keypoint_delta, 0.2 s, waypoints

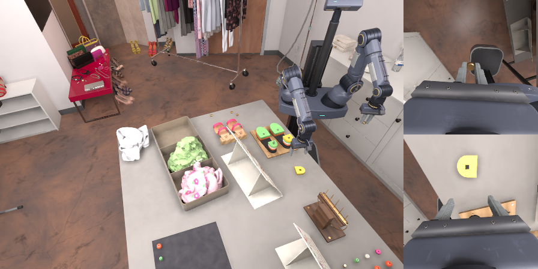R 518 1145 926, 0 100 1, -99 1 -10, 81. L 936 1036 1064, 0 100 0, -98 0 22, 18. Base. Camera 1241, -5 71 70, 100 7 0

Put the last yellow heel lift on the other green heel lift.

R510525438499501488498501507 L500500501518499496482499504 B500500500
